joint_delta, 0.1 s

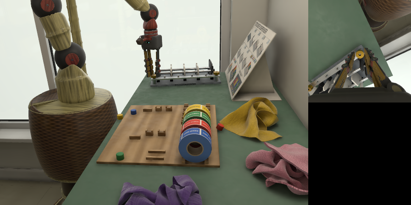R joints -36 -14 33 117 0 44 -31, 334 225 69, 0 0 -100, -92 39 0, 33. Torso joints 91. Camera 690 -1101 450, -25 90 -36, 97 24 -7

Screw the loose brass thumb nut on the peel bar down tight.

R505497500504500500301500
